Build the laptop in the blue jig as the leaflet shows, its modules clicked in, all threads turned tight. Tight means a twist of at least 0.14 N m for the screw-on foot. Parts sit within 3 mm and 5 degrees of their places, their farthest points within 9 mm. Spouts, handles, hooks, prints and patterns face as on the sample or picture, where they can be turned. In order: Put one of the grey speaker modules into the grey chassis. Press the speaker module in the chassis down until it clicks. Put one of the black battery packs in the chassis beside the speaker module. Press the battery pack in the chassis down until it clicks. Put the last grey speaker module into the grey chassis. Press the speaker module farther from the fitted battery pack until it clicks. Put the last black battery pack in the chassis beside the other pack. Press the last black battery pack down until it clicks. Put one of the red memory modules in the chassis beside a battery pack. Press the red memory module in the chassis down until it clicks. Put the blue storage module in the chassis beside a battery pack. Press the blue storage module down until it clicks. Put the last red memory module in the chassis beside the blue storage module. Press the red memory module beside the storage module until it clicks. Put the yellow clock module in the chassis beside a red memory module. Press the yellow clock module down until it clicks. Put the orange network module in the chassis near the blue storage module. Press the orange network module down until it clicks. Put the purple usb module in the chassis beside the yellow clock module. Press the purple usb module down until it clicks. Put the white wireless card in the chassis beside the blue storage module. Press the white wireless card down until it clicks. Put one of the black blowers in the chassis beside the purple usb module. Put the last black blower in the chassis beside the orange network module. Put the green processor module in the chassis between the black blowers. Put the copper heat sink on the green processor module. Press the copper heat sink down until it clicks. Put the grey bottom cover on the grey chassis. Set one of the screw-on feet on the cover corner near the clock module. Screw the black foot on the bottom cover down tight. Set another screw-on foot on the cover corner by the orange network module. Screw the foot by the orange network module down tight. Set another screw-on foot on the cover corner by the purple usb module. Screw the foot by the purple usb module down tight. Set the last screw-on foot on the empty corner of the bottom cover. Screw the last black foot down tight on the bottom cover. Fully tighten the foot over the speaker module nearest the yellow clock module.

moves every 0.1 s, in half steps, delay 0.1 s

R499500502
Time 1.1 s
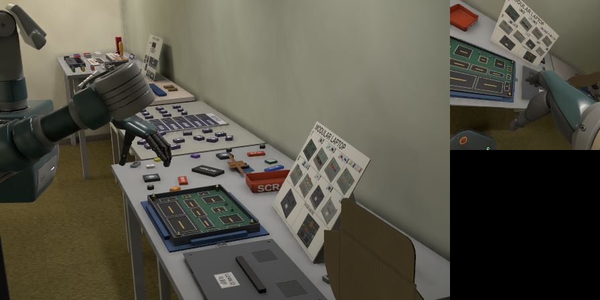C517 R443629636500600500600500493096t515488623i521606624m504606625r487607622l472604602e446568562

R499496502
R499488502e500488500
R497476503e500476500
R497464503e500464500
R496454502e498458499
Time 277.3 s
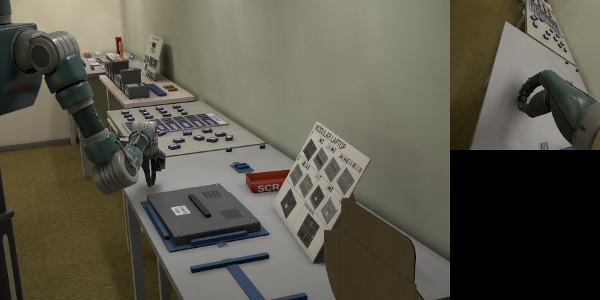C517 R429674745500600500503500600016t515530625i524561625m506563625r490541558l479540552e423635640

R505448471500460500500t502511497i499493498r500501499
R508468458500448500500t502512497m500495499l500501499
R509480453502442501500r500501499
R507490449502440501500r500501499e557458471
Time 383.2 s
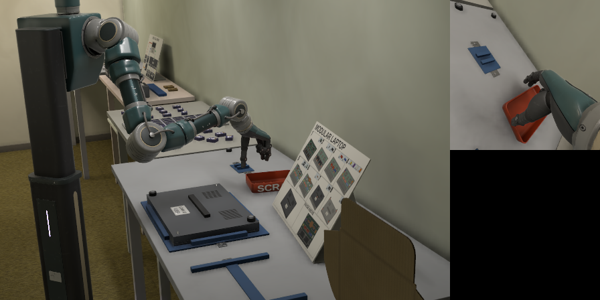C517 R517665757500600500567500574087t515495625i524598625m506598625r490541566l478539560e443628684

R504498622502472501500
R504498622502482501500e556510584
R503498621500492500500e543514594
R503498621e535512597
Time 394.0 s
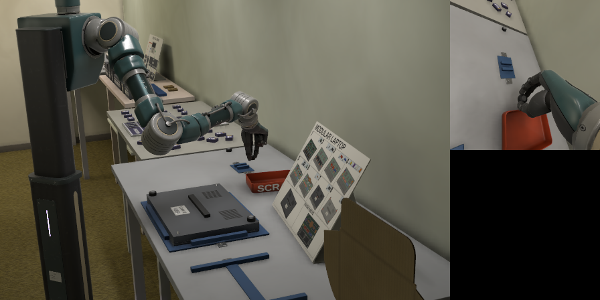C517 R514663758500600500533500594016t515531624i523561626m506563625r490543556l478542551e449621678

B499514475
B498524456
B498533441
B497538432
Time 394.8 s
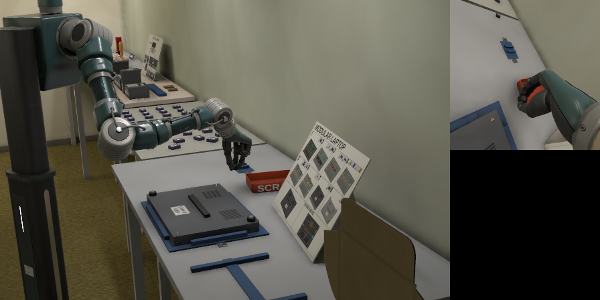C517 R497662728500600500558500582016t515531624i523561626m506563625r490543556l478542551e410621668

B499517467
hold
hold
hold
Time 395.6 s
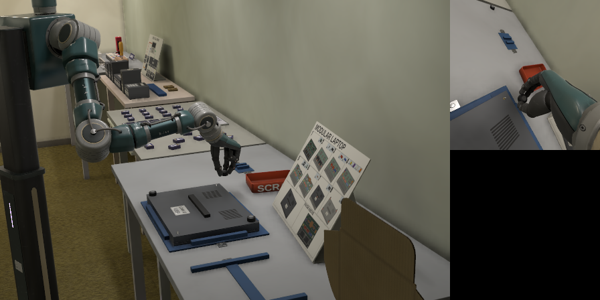C517 R491663720500600500564500577016t515531624i523561626m506563625r490543556l478542551e402621668

hold
hold
hold
R496510499
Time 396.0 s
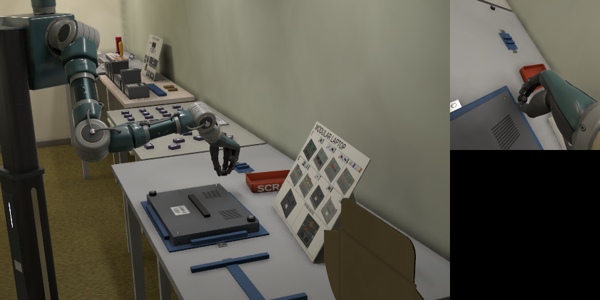C517 R491663720500600500564500577016t514531624i523561625m506563625r490543556l478542551e402621668

R494522495
R494530495500502500500
R496526499
Rm501494497
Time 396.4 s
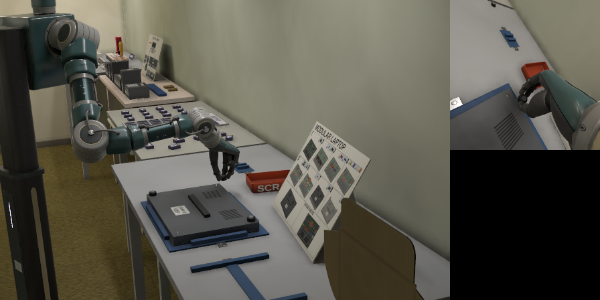C517 R490668719499600500565500576016t514531624i523561625m506563625r490543556l478542551e401622669

R499504502
hold
hold
hold
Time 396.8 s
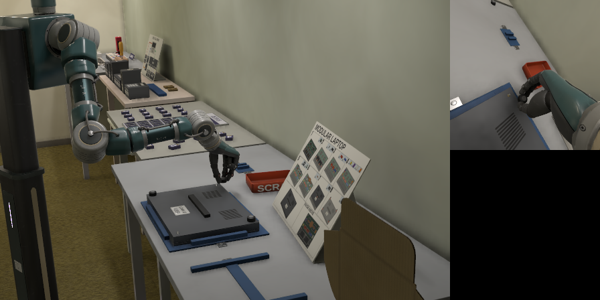C517 R490668719500600500565500576016t514531624i523561625m507563625r490543556l478542551e401622669

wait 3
R487504510
R476510520
R474512523
R479508519
R486506514
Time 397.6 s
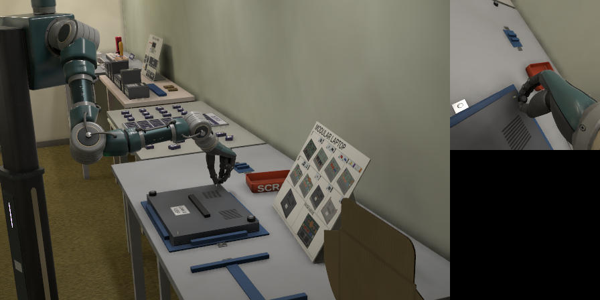C517 R487670722500600500565500576016t514531624i523561625m507563625r490543556l478542551e398624670

R488504511t502511497m499495498
R491504508
hold
hold
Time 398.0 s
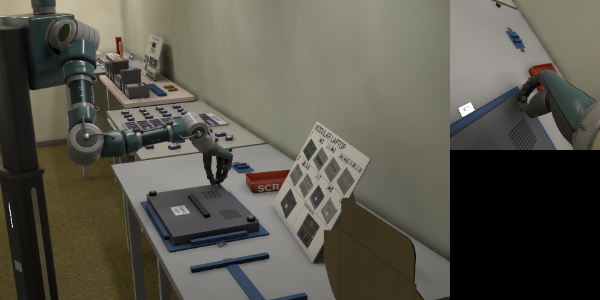C517 R485671724500600500565500576016t515531624i523561625m506563625r490543556l478542551e396624670

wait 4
R499502502
R500506500
R500506500
R499506502
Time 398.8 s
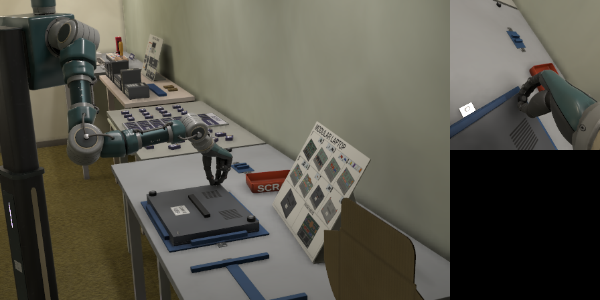C517 R485672724499600500565500576016t515531624i523561625m506563625r490543556l478542551e396624671

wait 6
Rt500505499i500497500m500498500
R499500502t500501500i500499500m500499500
Rt500499500i500501500m500501500
R499500502t500498500i500502500m500502500
Rt500498500i500503500m500503500
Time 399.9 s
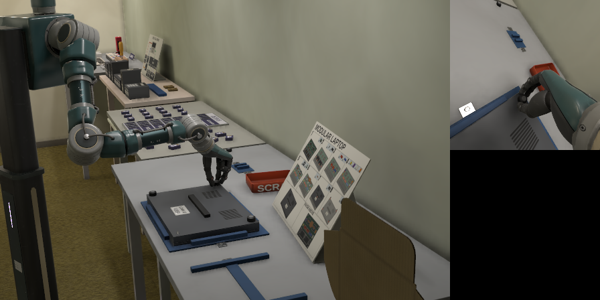C517 R485672724500600500565500576021t515528625i524563626m506565625r490543556l478542551e396624671

R497498500t500498500
Rm500501500
Ri500502500r500498504l500499503
Rr500499503
R500500503501500498500t500498500i500504500m500502500r500498507l501498506
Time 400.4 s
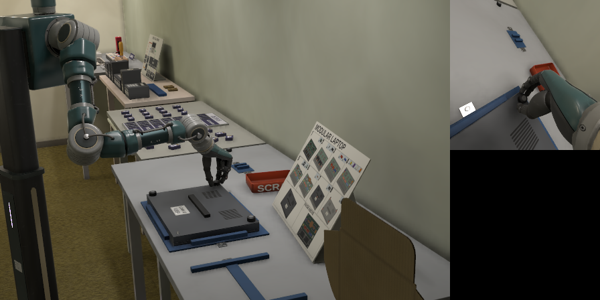C517 R485672724500600500565500576024t515527625i524565626m506566625r490542558l478541553e396624671

R503502503503500497500r500500504l500499503
R500502516504500495500m500502500r500500504l500500503
R495502537r500500502l500500502
R501500550503500497500r500500502
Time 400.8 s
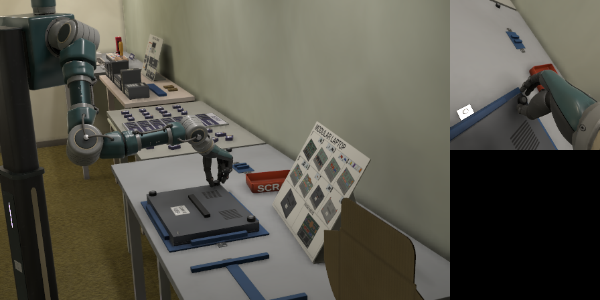C517 R485673727502600502565497576031t514523625i524569626m506568625r490542563l478540557e396626672

R522500546
R542500521t500504499r500499501l500500501
R549500491t499504499r500499501
R535500464
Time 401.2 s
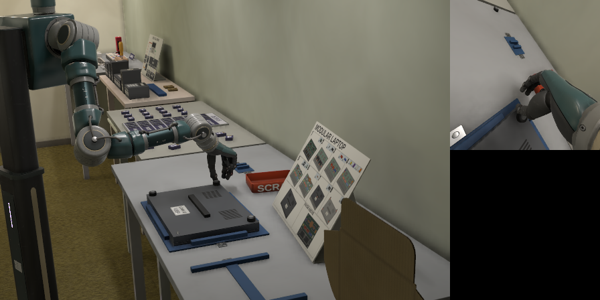C517 R492673732502600503565496576027t517527624i524569626m506568625r490541565l478540558e402627676

R506500448t497500500r500499501l501499501
R474500456t498499500r500500501
R451498481t499498500e454498486
R449498513t500497500e460508501
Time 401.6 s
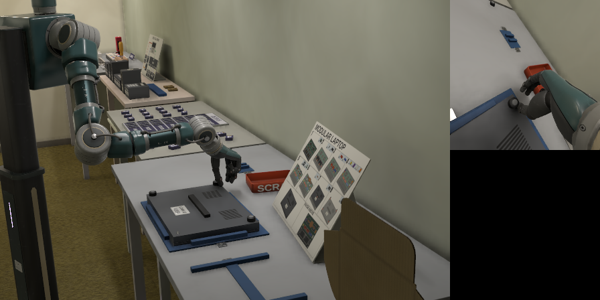C517 R489673724503600503565496576026t512527624i524569626m506568625r490540566l479539559e398625672

R463498540t503497501
R491500552t505500501
R524500547
R544500522t502504500
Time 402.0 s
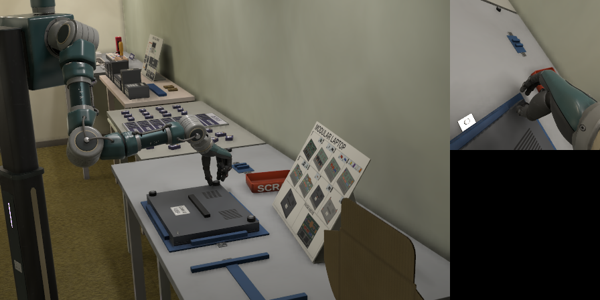C517 R486672732503600503565496576031t516522625i524569626m506568625r490540566l479539560e398627675

R549500491t500504499
R532500464t498503499
R505500450t497500500
R474500456t497498500
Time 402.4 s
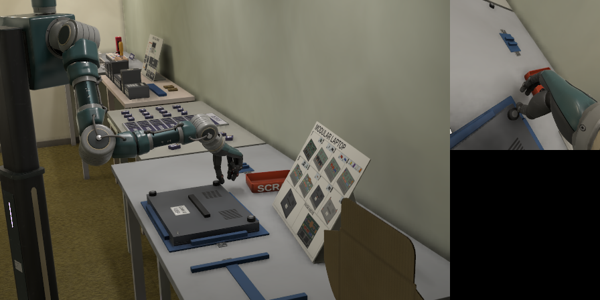C517 R494673728502600503565496576024t516530623i524569626m506568625r490540566l479539560e403626674

R451500478t498496501
R450498511t499496501
R462498541t502496501
R490500554t504499500
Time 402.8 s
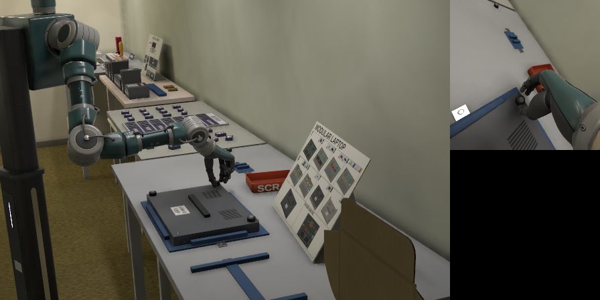C517 R485672727503600503565496576032t511522625i524569626m506568625r490540566l479539560e395626672

R522500549t505502500
R544500522t503505499e545508524
R549500491
R532500464t498503499
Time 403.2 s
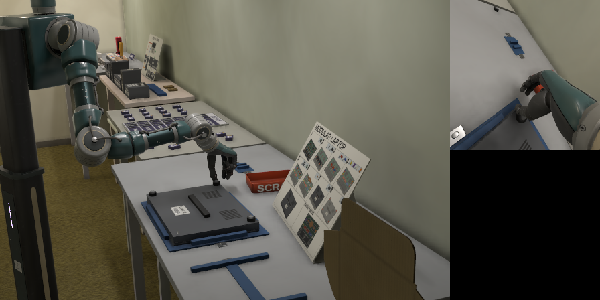C517 R492673732502600503565496576027t519526624i524569626m506568625r490540566l479539560e402627676

R505500450
R474500456t498499501
R451500478t499496501
R448498510t500496501
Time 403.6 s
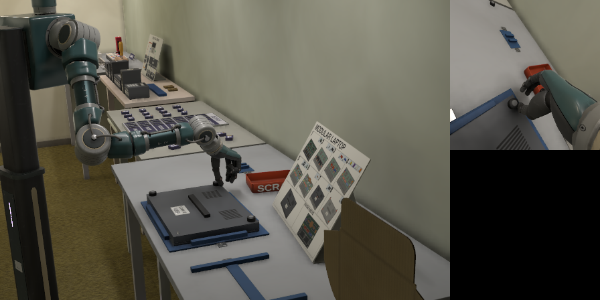C517 R490673724503600503565496576026t512528624i524569626m506568625r490540566l479539560e398625672

R460498540t502496501
R490500554t504499501
R522500549
R544500522t502504500
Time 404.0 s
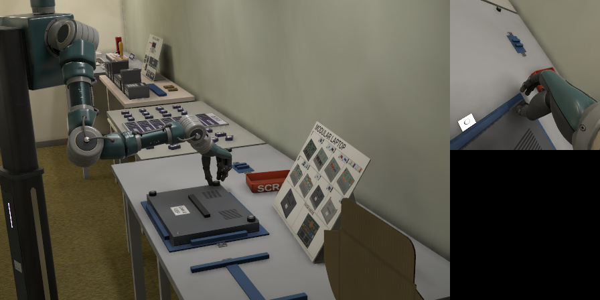C517 R486672732503600503565496576032t516522625i524569626m506568625r490540566l479539560e398627675

R549502491
R532500464t498503499
R505500450
R474500456t497499499e469492481
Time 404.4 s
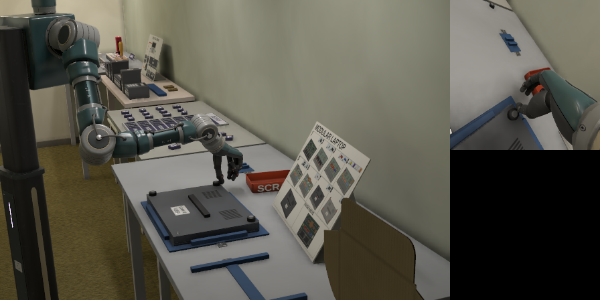C517 R494673728502600503565496576024t516529624i524569626m506568625r490540566l479539560e403626674

R451500478t499496500e453500488
R447498511
R462498541t502497501
R491500552t503499501
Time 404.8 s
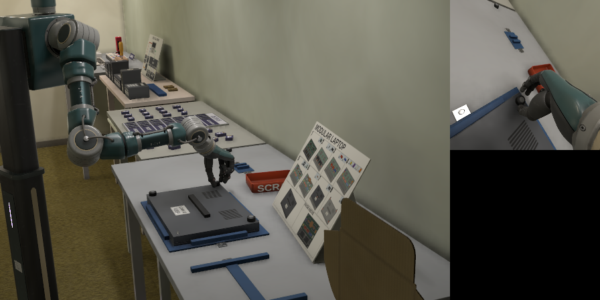C517 R485673727503600503565496576031t513522624i524569626m506568625r490540566l479539560e395626673

R524500547t503502500
R544500522t502504500
R550500492
R533500465t498503500
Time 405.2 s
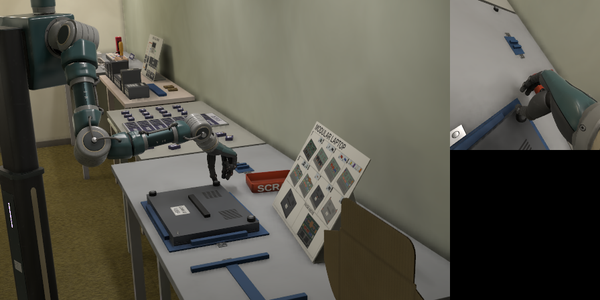C517 R492673732502600503565496576028t518526625i524569626m506568625r490540566l479539560e402627676

R505500450t497501500
R473500457
R451498478t499497500
R448498510t500496500
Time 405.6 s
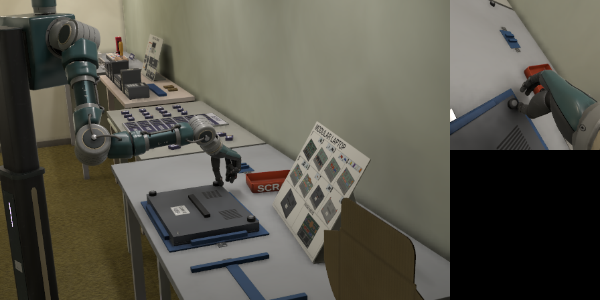C517 R490673724503600503565496576025t512528624i524569626m506568625r490540566l479539560e398625672

R462500541t502496500
R490500554t504499500
R522500549t504502500
R544500522t503504500
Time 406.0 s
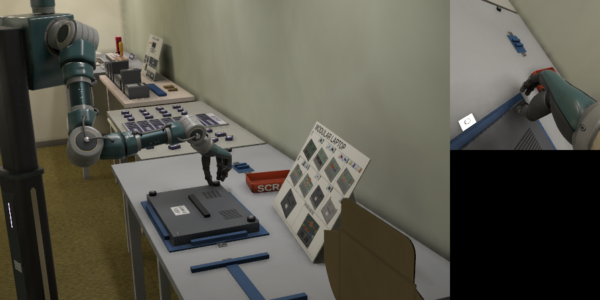C517 R486673732503600503565496576031t516522624i524569626m506568625r490540566l479539560e398627675

R549500491e542498511
R532500464t499502500
R503500451t497500500
R474500459
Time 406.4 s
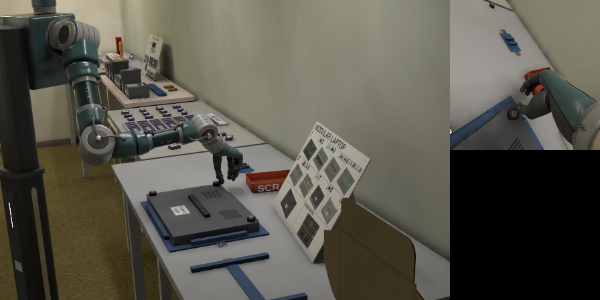C517 R494673728502600503565496576024t516529624i524569626m506568625r490540566l479539560e402626675

R451498478t498496501
R448498510t500495501
R460498540
R489500552t504499500
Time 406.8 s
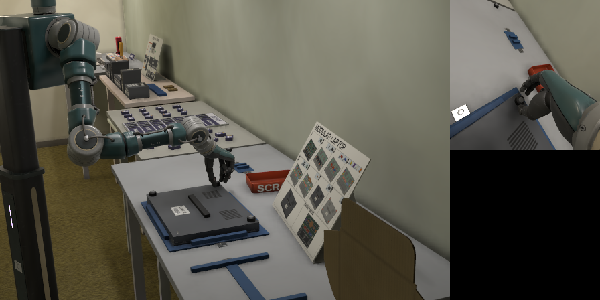C517 R485672727503600503565496576032t512522625i524569626m506568625r490540566l479539560e395626673

R521500548t504502500
R542502524t502503500
R549500491t501503500
R532500464t499502499
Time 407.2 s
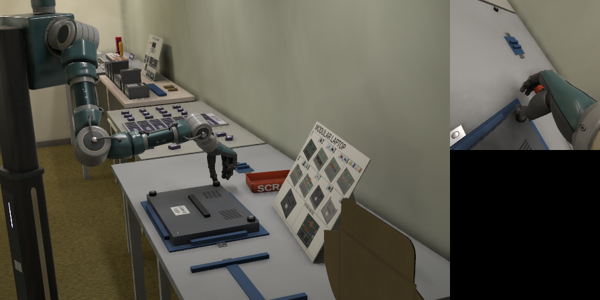C517 R491673732502600503565496576028t518525625i524569626m506568625r490540566l479539560e402627676

R505500450t497501499
R473500457e469494481
R448496476499500502500t498496501
R445496494t500495501
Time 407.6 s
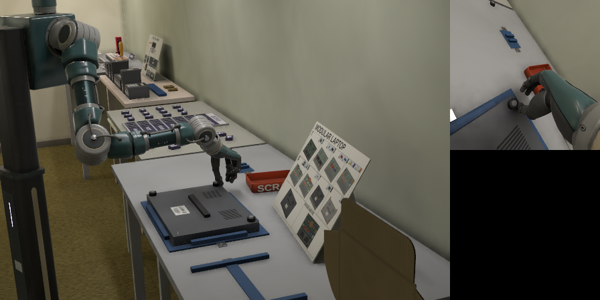C517 R489673724502600502565497576026t512527623i524569626m506568625r490540566l479539560e398626672

hold
hold
Rt501500500
hold
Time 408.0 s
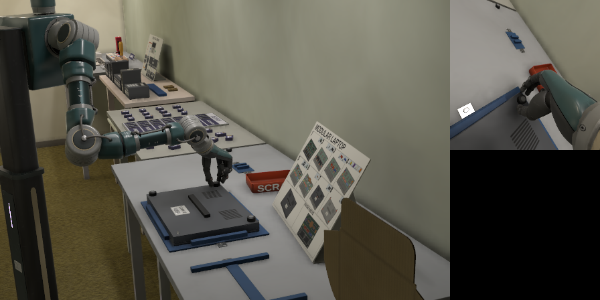C517 R485672724502600502565497576029t515524624i524569626m506568625r490540566l479539560e395625672

Rt500501500
Rt500501500
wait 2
R498500499t500505500i500494500m500495500
R500502500
R500504500i500494500m500495500
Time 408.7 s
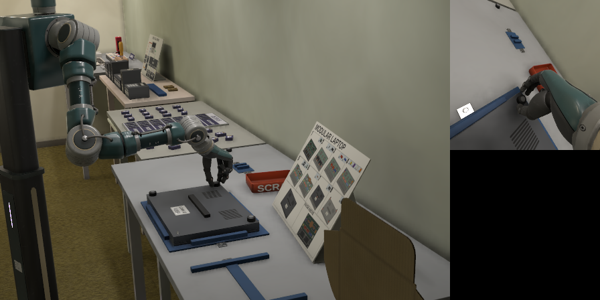C517 R485672724502600502565497576024t515527624i524566626m506566625r490540566l479539560e395625672

Rt500500499i500498499m501500500
Rt501509497i499495498m500497498r500500499l500500499
Rt502520493i498490496m500492496r500500497l500500497
Rt503531488i498485495m499486494
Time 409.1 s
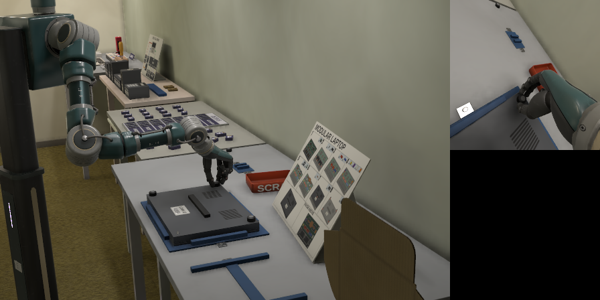C517 R486673724501600502565497576018t515529623i524562625m507562624r490540566l479539559e395625672

Rt505539481i497480492m499484492r500500497l501500497
Rr500500497l501501498
Rt504536483m499485493l501501498
Rt503532486i496483493m499487494r500500497l500501498
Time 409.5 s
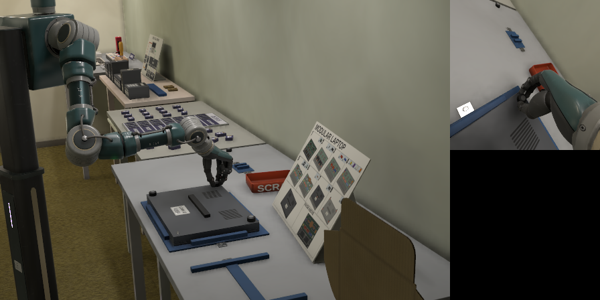C517 R485673724501600502565497576014t516532623i524561625m506560623r490540561l479540555e395625672

R500500503500512500500t502526490i497487495m499490496r500500497l500500498
R500500503500532500500t502522492i498489496m499492497l500500498
R499500502498548499500t502519494i498490497m500494498r500501497l500501498
R497500503498554499500t502516495i498492497m500495498l500501498
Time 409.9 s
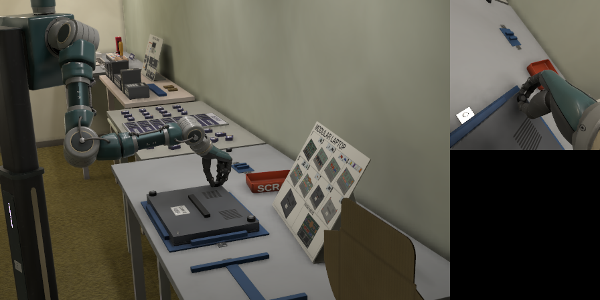C517 R485673724502600502577497563015t515531623i524561625m506561624r490540558l479540553e391629676

R499502504500556500500t501515496i498492498m500495498
R499502504500556500500t501513496m500495498r499501499l500501499
R497502503499556502500t502516496e476528558
R497502503499556502500t504517495i499492497m500494498r499501499e487516538
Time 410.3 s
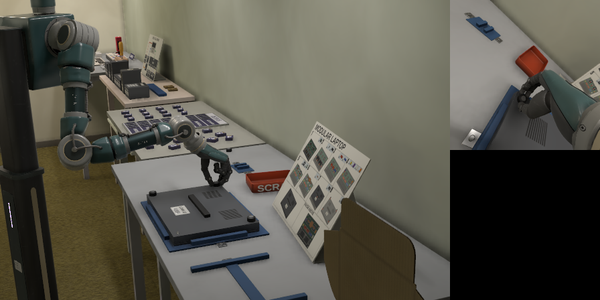C517 R486673724503600501595497530015t513531624i524561625m506561624r490542557l478542551e384636689

R497502503499556502500t505517495m500493497r500502499e496510525
R497502503500556500500e501508524
R499502504498556499500e508508522
R498502506497556500500e515508520
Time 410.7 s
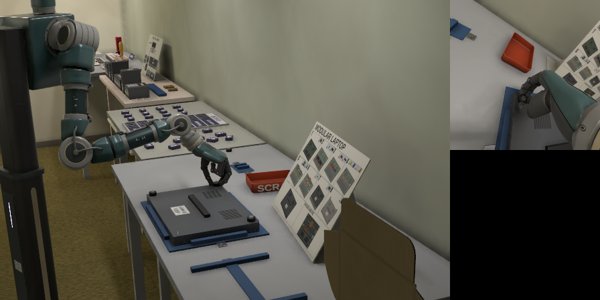C517 R486673724503600500600497492015t512531624i524560625m506562624r490543556l478542551e384637693

R498502506499556502500e523508519
R499502504499556502500t508517495m499491497e530506517
R497502503500556500500t510517495e534506515
R497502503500556500500t511518495i498492498m499490496e534508525
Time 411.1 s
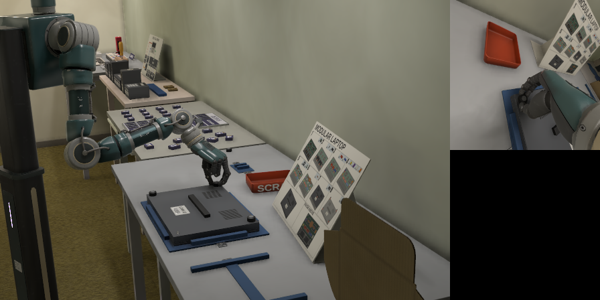C517 R486673724503600499589497455015t510532623i524560625m506563625r490543556l478542551e389639697

R497502503499548502500t511517495e531506525
R497502503499534502500t511516495e527502517
R497502503499524502500t511514495i498493497
R497502503500520500500t508513496m500491496
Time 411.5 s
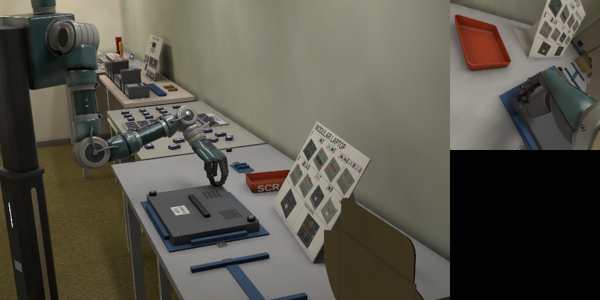C517 R486673724502600498575497433014t516532624i524560625m505563625r490543556l478542551e394639701

R496502502500518500500t504511497i498494498e513504516
R495502503502518501500t503516495i498492497m500489495e515500507
R496502502500526503500t501517494i498491497m500487495e525498507
R495502503499540502500
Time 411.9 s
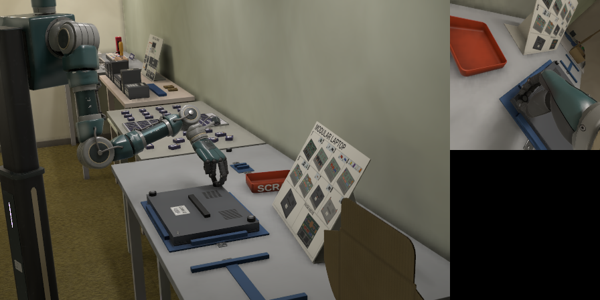C517 R486673724502600498564497423013t518534623i524559625m505564625r490543556l478542551e397640703

R495500503499550502500e531506548
R495500503499554502500t501515494i498493497m500487494
R493502502500548503500t502514495
R492502504502536501500t502513496i499494498m500488495
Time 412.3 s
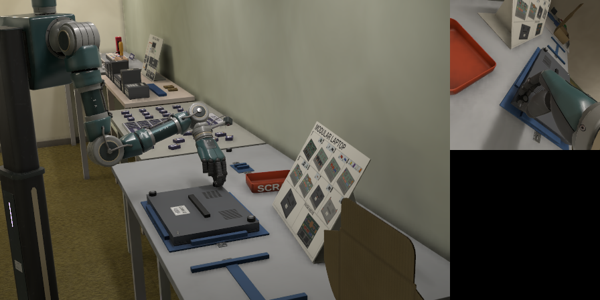C517 R487673724501600497535497406013t516534623i523559624m506565625r490543556l478542551e402641713

R490500502502524501500t503515495i499493498m499485493
R490500502500520503500t504516495i499492498m499483493
R490502502500520503500t504516494i498491497m499481492
R489502504500520503500t503516495m499482493
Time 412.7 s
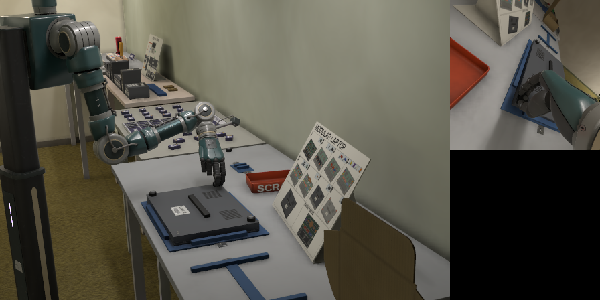C517 R487673724501600497520497402012t516535623i524558625m506566625r490543556l478542551e405641718

R489502504502518501500t502513496i498494498m499486495
R489502504502518501500t502512496i498495498
R489502504500520503500t502510497m500486495
R489502504500520503500t502509497i498496498m500487495
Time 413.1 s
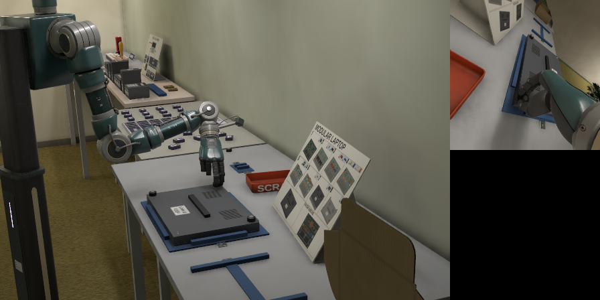C517 R487673724501600497508497400012t516535623i524558625m506567626r490543556l478542551e407640722

R489502504500520503500t502508498i499496499
R488502506502518501500t502507498i499496499
R489502504502526501500e509496546
R488502506500540503500i498497499e514488581
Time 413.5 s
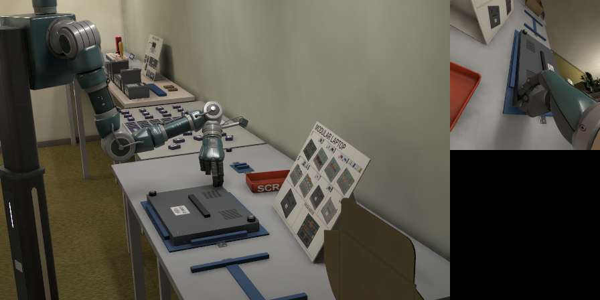C517 R487672724501600497494497400013t516535623i524558625m508567626r490543556l478542551e409640727

R487504507500540503500t502506498m498487495e516486582
R485504509500524503500t501505499i499499500m498488496e511490547
Rt500506498i499497499m498489497e503496518
Rt500507498
